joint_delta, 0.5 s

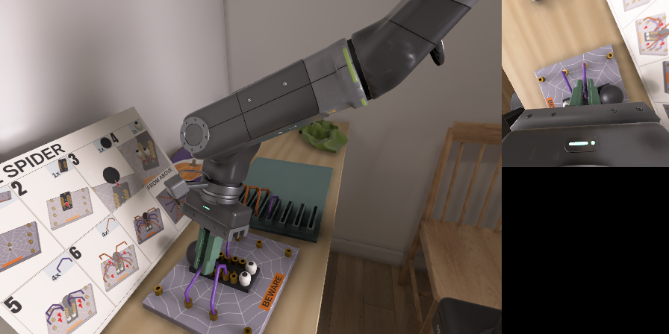R joints -3 35 81 25 56 -79, 590 50 79, 14 36 -92, 93 -36 0, 9. Torso joints 357. Base. Camera 392 351 459, 30 -82 -48, -94 -33 -2

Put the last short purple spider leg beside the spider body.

R499495498497506504504 B500500500
